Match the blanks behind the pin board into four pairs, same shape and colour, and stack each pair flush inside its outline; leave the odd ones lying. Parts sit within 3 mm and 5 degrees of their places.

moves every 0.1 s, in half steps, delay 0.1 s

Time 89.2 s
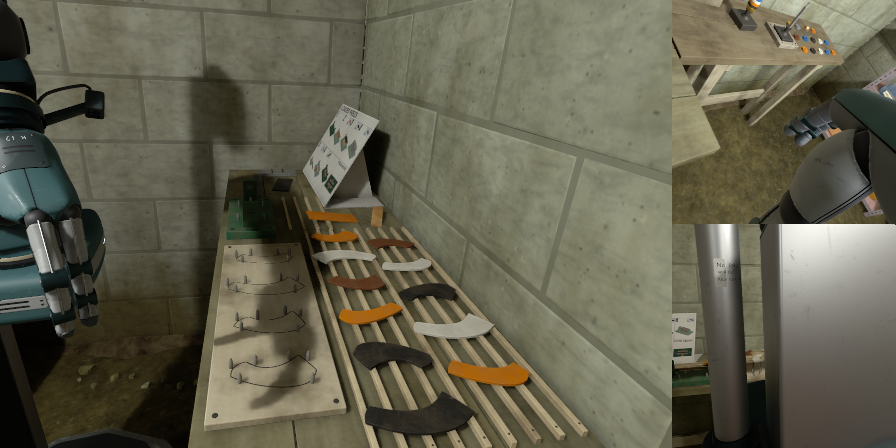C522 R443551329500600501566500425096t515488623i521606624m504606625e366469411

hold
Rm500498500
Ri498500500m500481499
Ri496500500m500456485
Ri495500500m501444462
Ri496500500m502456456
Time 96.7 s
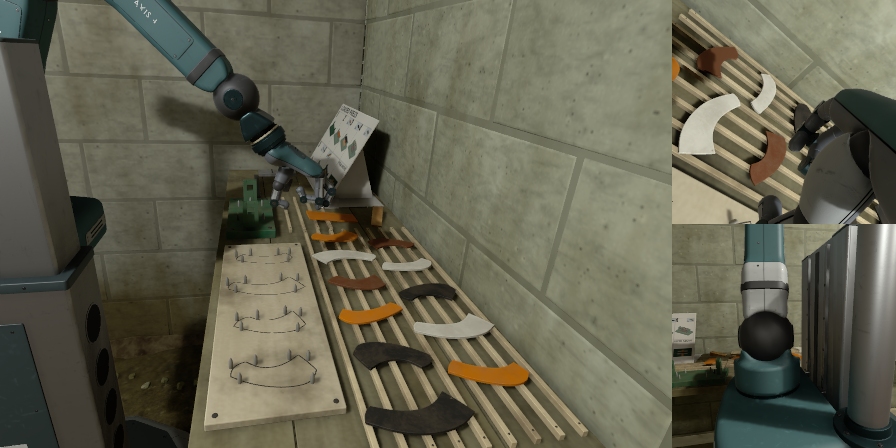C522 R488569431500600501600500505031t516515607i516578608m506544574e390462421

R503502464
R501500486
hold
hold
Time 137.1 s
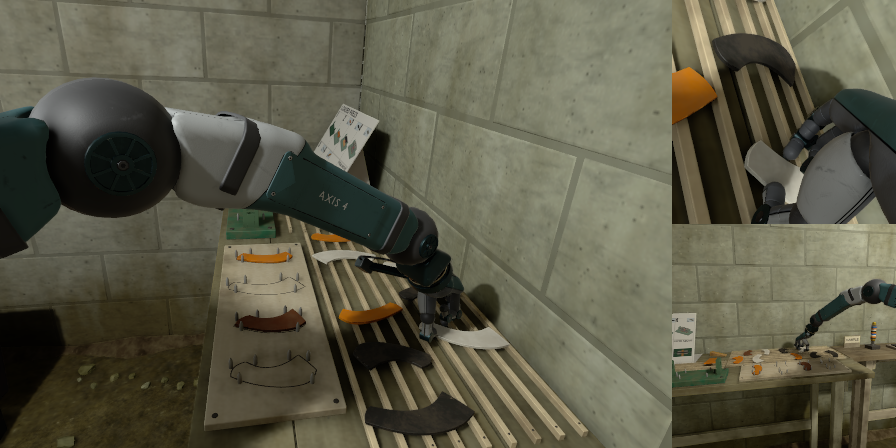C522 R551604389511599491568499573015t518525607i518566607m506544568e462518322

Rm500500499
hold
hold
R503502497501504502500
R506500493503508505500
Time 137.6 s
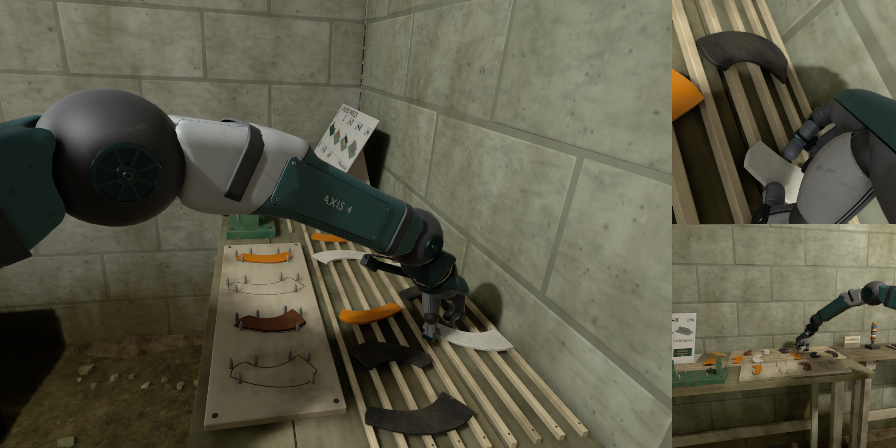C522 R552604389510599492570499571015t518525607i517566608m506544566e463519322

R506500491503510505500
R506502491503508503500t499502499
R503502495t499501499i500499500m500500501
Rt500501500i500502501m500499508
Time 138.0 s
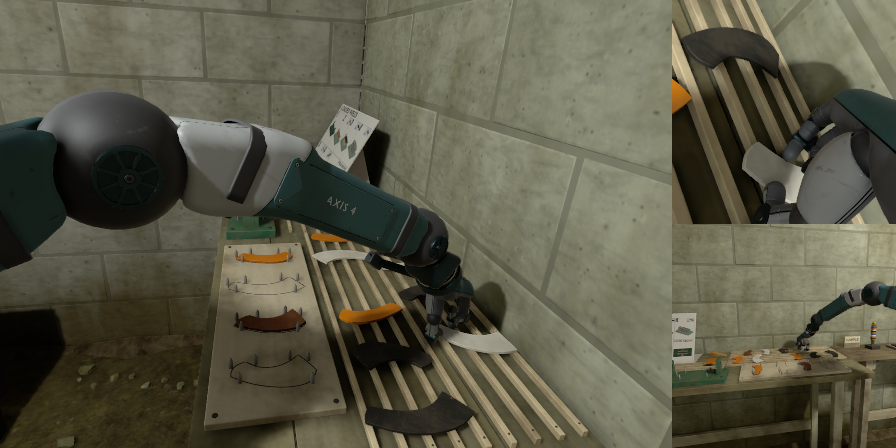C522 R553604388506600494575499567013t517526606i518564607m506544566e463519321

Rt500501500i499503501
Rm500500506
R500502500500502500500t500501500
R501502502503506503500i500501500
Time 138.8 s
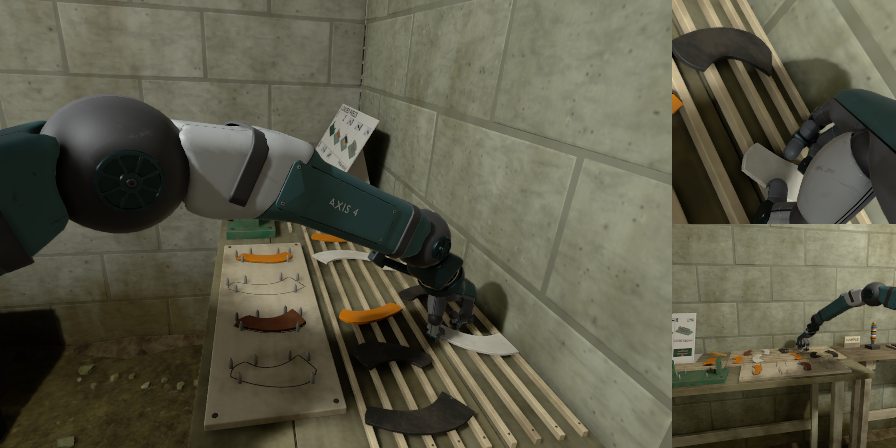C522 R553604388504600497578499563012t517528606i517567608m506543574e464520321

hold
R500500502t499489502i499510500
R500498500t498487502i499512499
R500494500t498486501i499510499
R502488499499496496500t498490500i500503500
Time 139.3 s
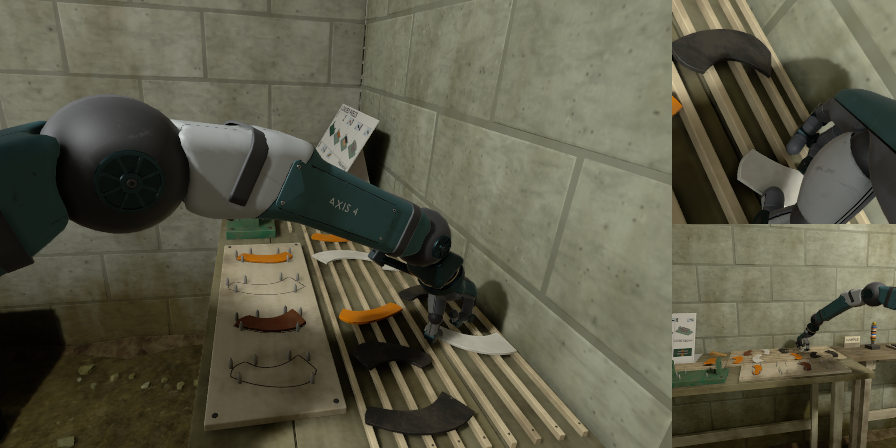C522 R553603388503600497578499563025t516520608i516576607m506543574e464520321

R507488496495486488500t500494498i500499500
R510490492488476483500t501502499
R513496489481468477500t501504499i500499500
R515498487478462472500
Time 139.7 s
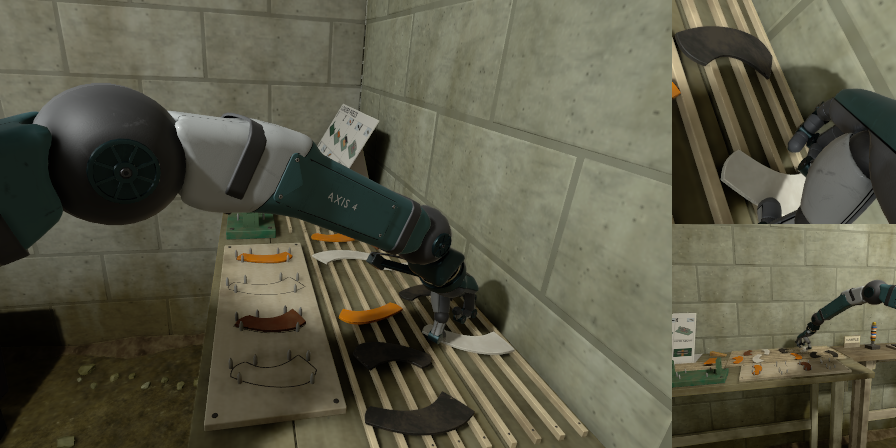C522 R555601387513599492570497572030t516515607i516576607m506543574e463518321

R517500488477460468500t500502499
R517502488477462468500
R515508489479468474500t500501500
R511514490484476480500
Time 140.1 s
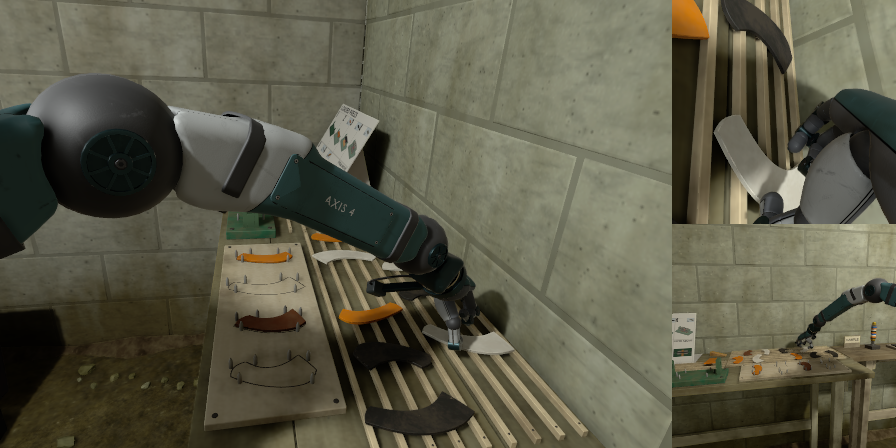C522 R559601384538591483546497589027t516518606i516576607m506543574e463516320

R506520493490486489500
R500520498
R500512500
hold
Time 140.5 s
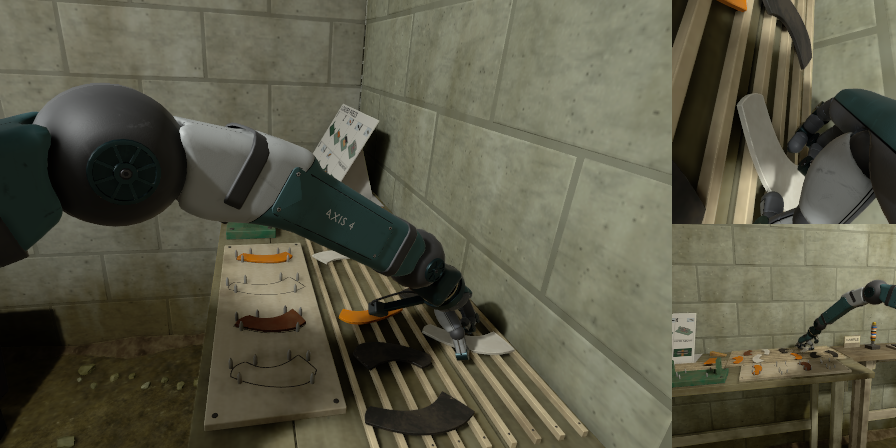C522 R561605383545587482538500592027t516518607i516576607m506543574e464518320

hold
R500498500t500498500i500501500
R500496500
R500488500
R498482500500498498500
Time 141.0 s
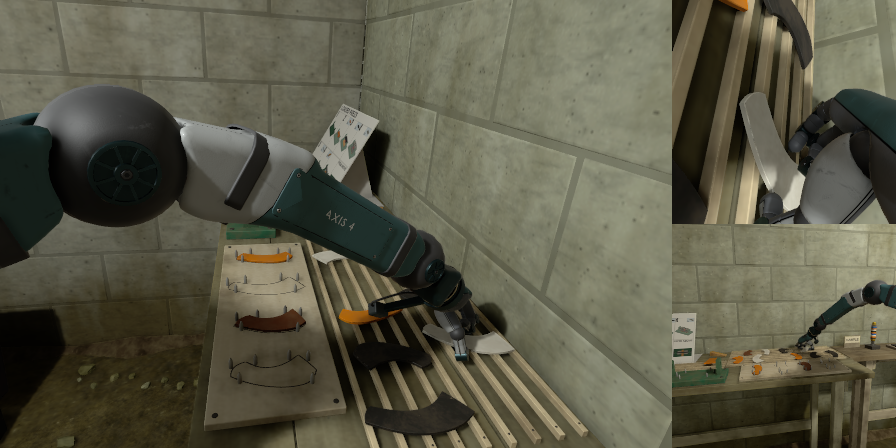C522 R561605383545587482539500592029t516517607i516577607m506543574e464518320

R490484498498492491500
R484492498495486485500
R486504499495488488500
R494512499
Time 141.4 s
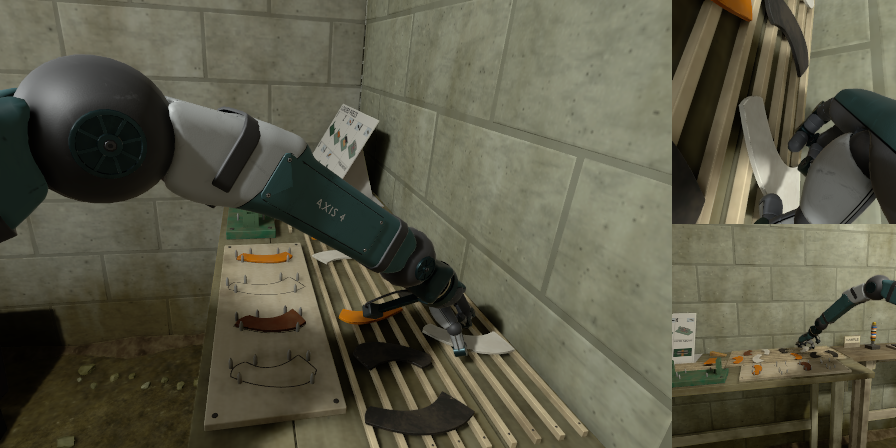C522 R559602383552583483533499594029t516516607i516577607m506543574e462514320

R498512500
R500506500
hold
hold
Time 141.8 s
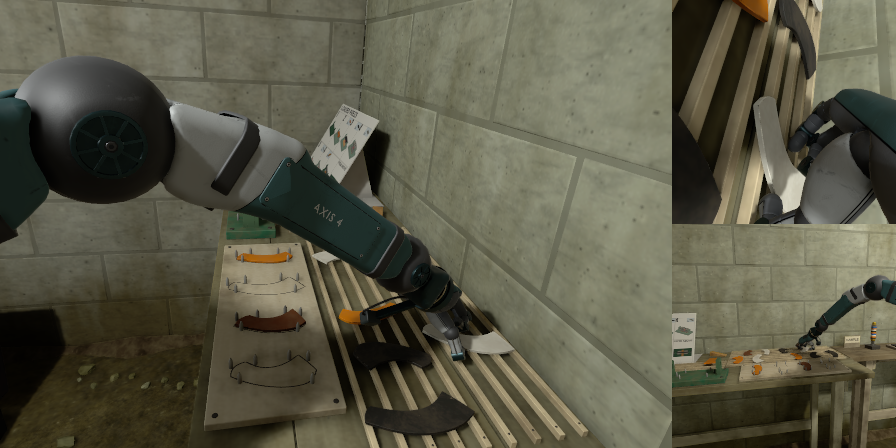C522 R559604383553583483532500595029t516516607i516577607m506543574e462514320

Rt500505499i500495500
hold
Rt500505500
Rt501503500i501495500
hold
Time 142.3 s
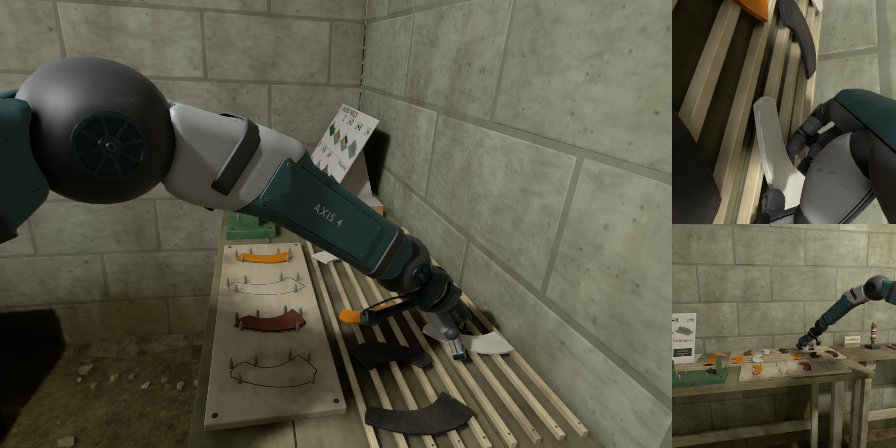C522 R559604383553583483532500595023t516521606i517573607m506543574e462514320

Rt500502500
hold
Rt500502500
Rt500500499i500498500m500500499
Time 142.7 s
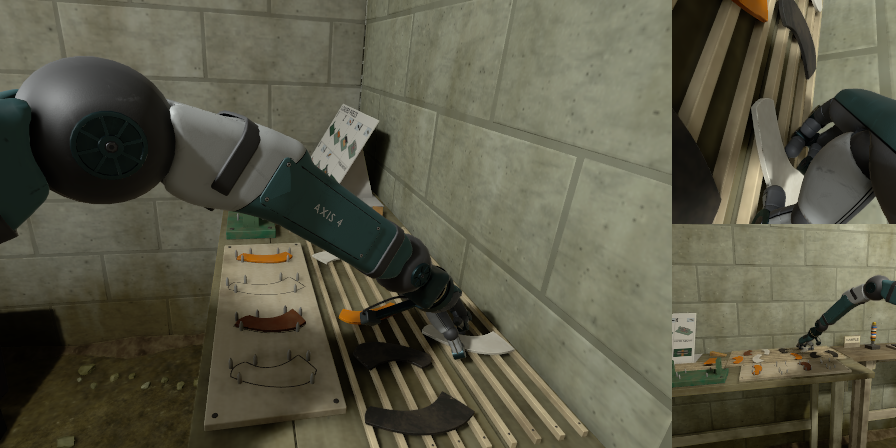C522 R559604383553583483532500595019t516523606i517569607m506543574e462514320

Rm500500497
Rt500501500i500497500
Rm500500497
Rm500500497
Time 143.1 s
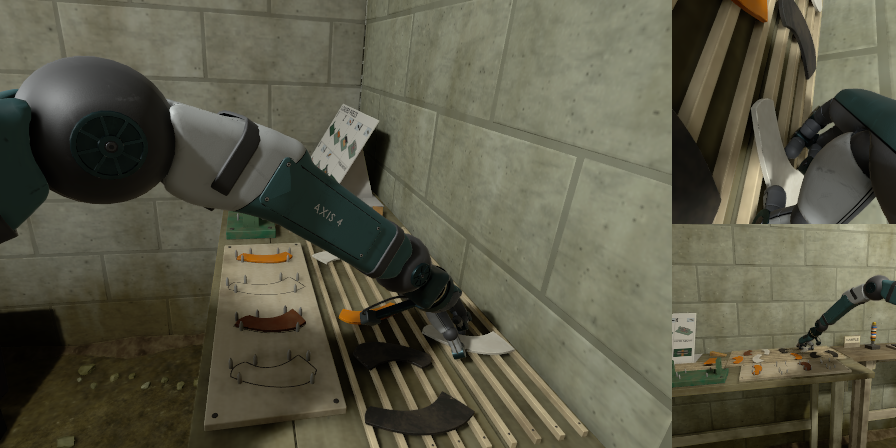C522 R559604383553583483532500595018t516523606i517568608m506544572e462514320

R502500500501504502500
R504500501502506507500m500500498
R506502501505510512500
R505502503505512514500
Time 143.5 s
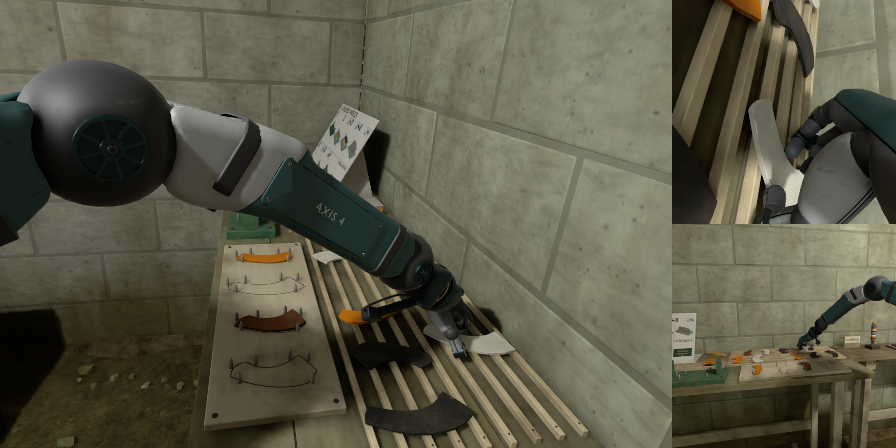C522 R559604383550585482534499594018t516523607i517568608m506544569e462514320

R505502503505510512500
R504502501504508507500
hold
hold
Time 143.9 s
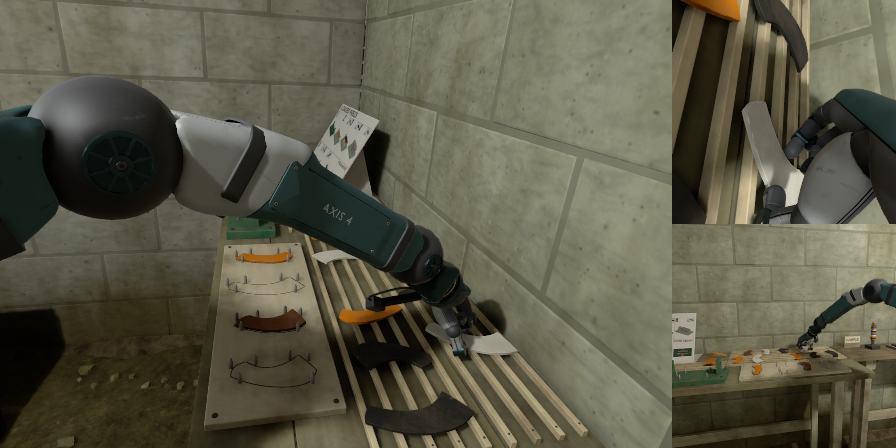C522 R560604383543589482541499591018t516523607i517568608m506544569e463517320

hold
R502500500i500499499
Rt500500501i500499500
R502500499499496498500t500498500i500502500
R502502499496494493500t499495500i499505500
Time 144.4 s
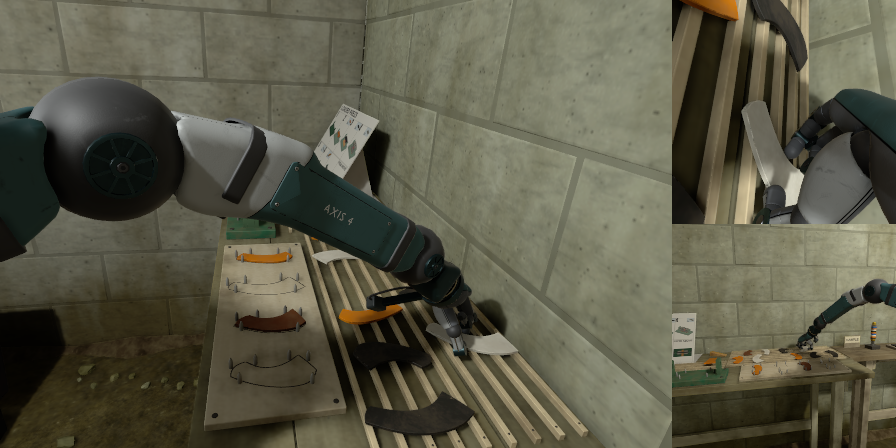C522 R560604384543589482541499591018t516523607i517568608m506544569e463517320

R503502497495488486500t499493500i499509500m500500501
R505500495494486482500t500496500i499507500m500500503
R503504495494488484500i499503500m500500504
R503508497m500500504
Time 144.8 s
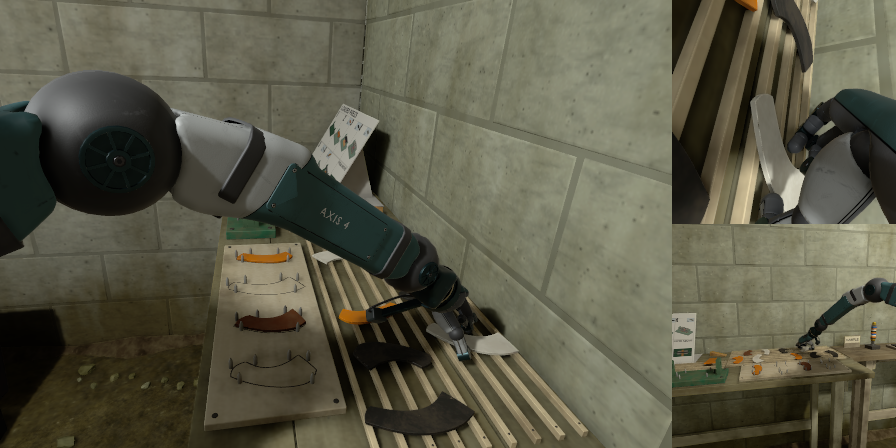C522 R561604383552583482533499594028t516517607i516576608m506543570e463516320

R502508500499498498500t500500499m500500503
R500502500
hold
hold
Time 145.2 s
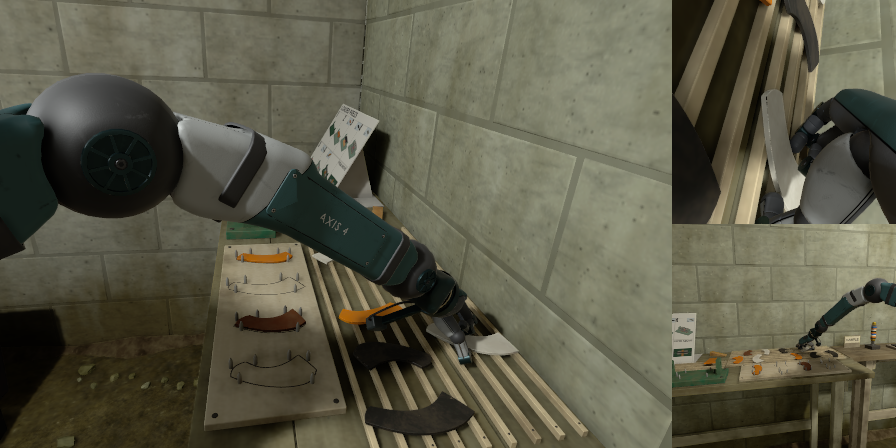C522 R561605383555582482532499595027t516518606i516576608m506543574e463516320

Rt501505500i501495500
hold
Ri501495500
Ri500495500
Rt500501500i500495500
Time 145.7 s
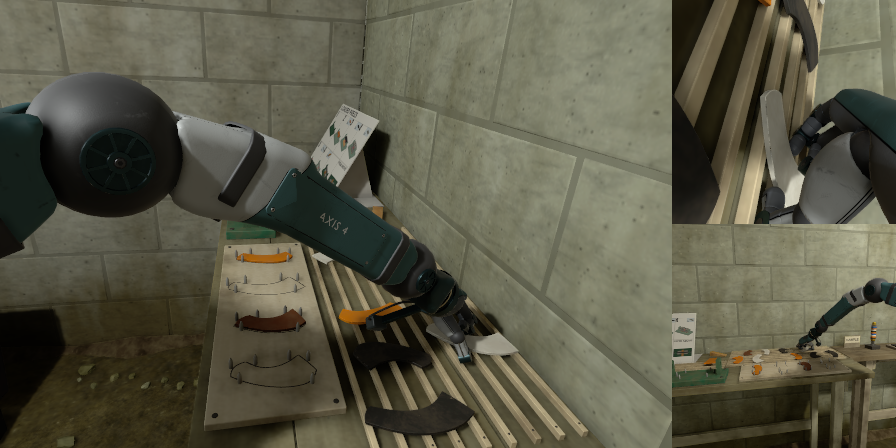C522 R561605383554582482532499595021t517522606i517572608m506543574e463516320

Rt500498500i500499499
Rt500503499i501495498m500500499
Rt500510497i502490495m500500497
R500498500t500512497i502488495
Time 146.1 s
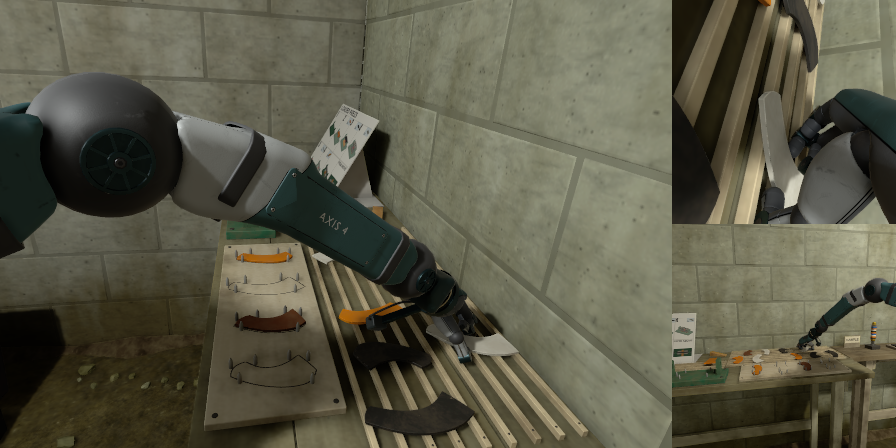C522 R561605383554582482532499595020t517521606i517569608m506543574e463516320

R500492500m500500497
R498480501t501514495i503485494m500500497
R486466505500498500500m500500497
R471460511500496500500t501510497i502489496m500500497
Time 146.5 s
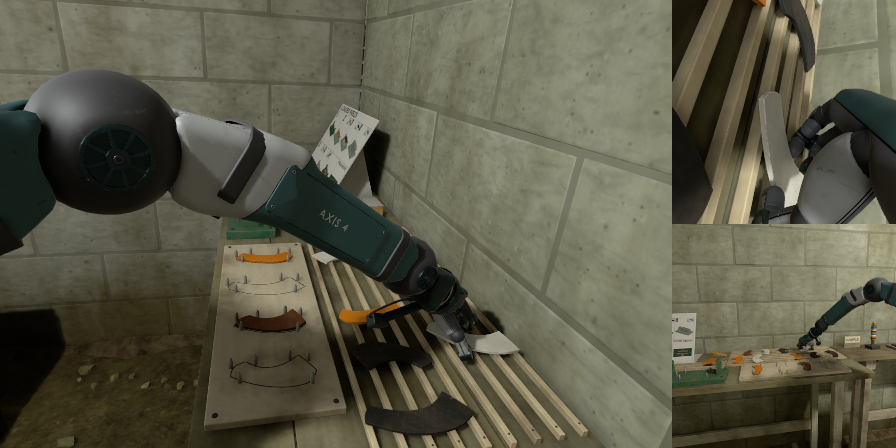C522 R561603383554582482532499595019t517522607i517569608m506544570e463515320

R441468523500492500500t500507498i500491497m500500497
R412480532500490500500m500500497
R392490538502486500500m500500497
R385494542502484500500t500509497i502490496m500500497
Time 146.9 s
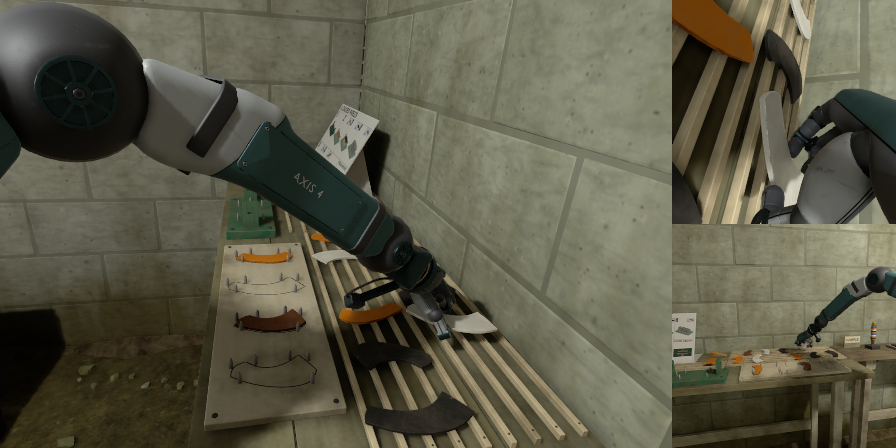C522 R550597387555582485527499596019t517522607i517569609m506544566e457505320

R380496545500484502500t500511496i502488495m500501498
R380496545500484502500t501512496i503487494
R380498545501482502500t501514495i503485493m500501499
R380498545501482502500t501515494i503484492
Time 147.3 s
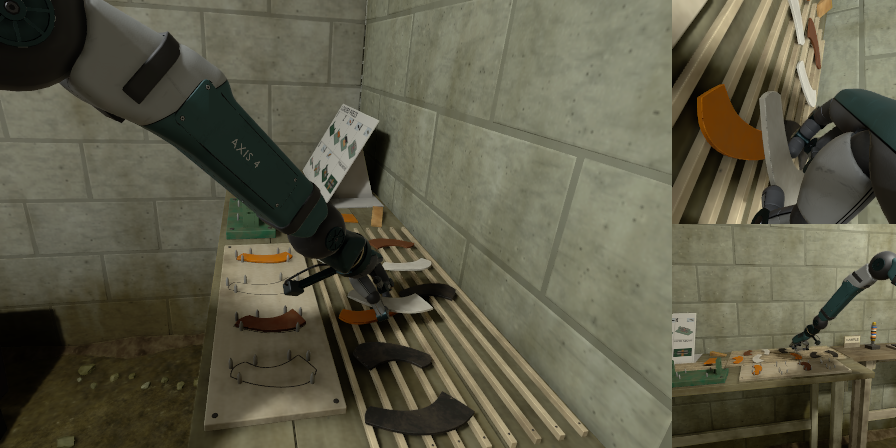C522 R526596396557582493515498599019t517523607i517569609m506544563e446494323

R380496547500480502500t501516493i502483491
R380496547500480502500
R378496545501480502500t501516494
R383496544502480500500
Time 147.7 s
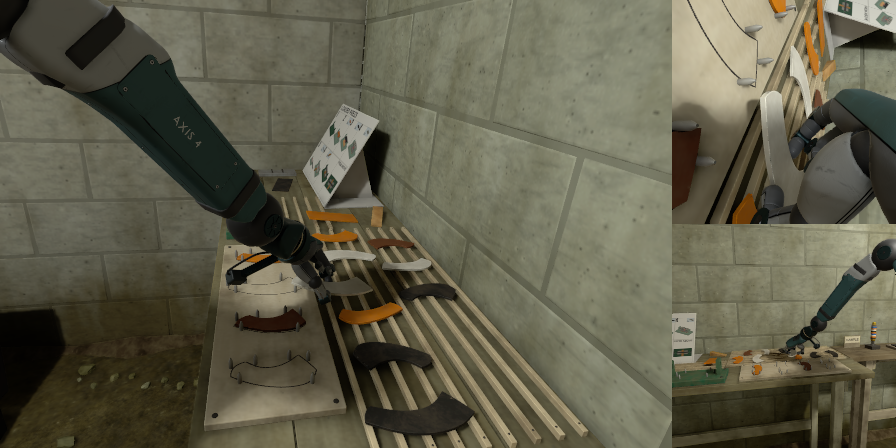C522 R501595405557583501502498600019t518523607i517569609m506545563e436488325

R396498539502482500500
R414498535501486502500
R434498525500490502500t500515494i503484492
R453498517500492502500t499511496i502488495
